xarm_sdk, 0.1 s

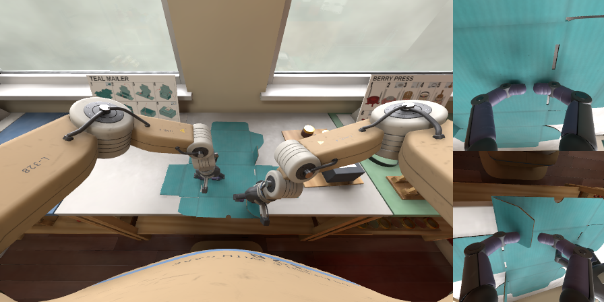R 296 -76 841, 17 26 -95, -2 97 26, 27, tips 0 -21 130, 0 22 130. L 410 70 796, 19 0 -98, 3 100 1, 10, tips 0 15 124, 0 -11 124. Base. Head 0 52. Camera 93 -1 1402, 62 0 -79, 0 -100 0
right.set_servo_cartesian([296.4, -76.1, 841.4, 164.7, 9.8, 178.3])
right.set_gripper_position(181)
right.move_thumb(0.0, -21.3, 130.1)
right.move_index(0.0, 22.1, 130.3)
left.set_servo_cartesian([409.7, 69.7, 796.0, 179.7, 11.0, 178.1])
left.set_gripper_position(66)
left.move_thumb(0.0, 15.3, 124.1)
left.move_index(0.0, -11.1, 124.3)
base.move(0.0, 0.0, 0.0)
head.move(0.0, 51.6)

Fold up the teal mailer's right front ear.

right.set_servo_cartesian([297.5, -59.9, 820.0, 168.8, 9.9, 178.0])
right.set_gripper_position(202)
right.move_thumb(0.0, -23.8, 131.3)
right.move_index(0.0, 22.3, 130.4)
left.set_servo_cartesian([407.8, 69.3, 786.8, 179.9, 10.9, 178.1])
left.set_gripper_position(151)
left.move_thumb(0.0, 19.9, 130.0)
left.move_index(0.0, -18.1, 130.2)
head.move(0.2, 51.5)
